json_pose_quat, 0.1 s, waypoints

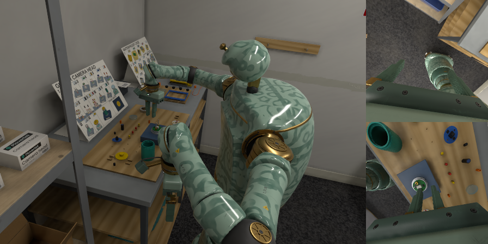R 447 -289 994, 1 4 -100, 88 -48 -1, 22. L 341 271 1021, 0 0 -100, -1 -100 0, 110. Base. Camera 359 801 1586, -5 -87 -50, -100 2 8
{"right": {"position": [0.447, -0.289, 0.994], "rotation": [0.015, -0.861, -0.509, -0.013], "gripper": 0.022}, "left": {"position": [0.341, 0.271, 1.021], "rotation": [0.001, 1.000, -0.004, 0.002], "gripper": 0.110}, "base": [0.000, 0.000, 0.000]}

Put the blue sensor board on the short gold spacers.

{"right": {"position": [0.535, -0.259, 0.964], "rotation": [0.053, -0.955, -0.289, -0.035], "gripper": 0.026}, "left": {"position": [0.341, 0.270, 1.021], "rotation": [0.000, 1.000, 0.000, 0.000]}}
